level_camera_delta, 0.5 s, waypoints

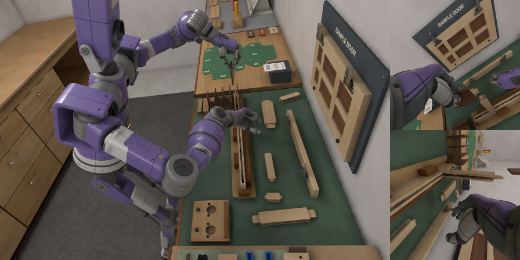R 120 751 791, 80 57 -18, 14 12 98, 44, tips 15 17 124, 24 76 126, 7 76 125, -10 40 66. L 48 554 976, 3 100 0, -100 3 7, 1, tips 15 -37 124, 24 -52 126, 6 -54 125, -10 -43 56. Base. Camera 908, -13 67 73, 98 19 0

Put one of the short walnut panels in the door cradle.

R499500501500500500501t500500500i500500500m500500500r500501500 L508509499500500499499t504483494i497510496m500506497r500501501 B500500500
